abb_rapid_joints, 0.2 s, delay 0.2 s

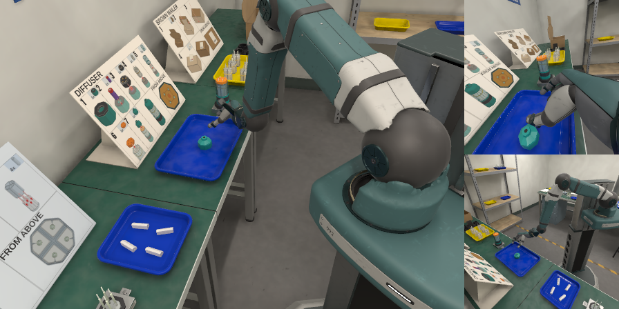R joints 99 64 101 -46 65, -5 -652 93, 45 -66 -61, -82 -57 0, 36, tips 15 12 125, 15 82 125, 6 44 74. Torso joints 742. Base. Camera 471 191 758, -40 -64 -65, -82 57 -5
MoveAbsJ [98.9,64.1,100.8,-46.0,65.1], vmax, fine, tool0;
g_MoveTo 36.0;
Set_thumb [15.2,11.9,124.7];
Set_index [15.0,81.9,125.4];
Set_middle [6.5,43.9,74.0];
Set_torso [742.2];
Set_base [0.0,0.0,0.0];

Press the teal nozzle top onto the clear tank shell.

MoveAbsJ [96.4,69.9,101.3,-53.9,67.3], vmax, fine, tool0;
g_MoveTo 36.1;
Set_thumb [15.4,11.6,124.7];
Set_index [15.0,81.8,126.1];
Set_middle [6.5,43.9,73.7];
Set_base [-0.1,0.0,0.0];
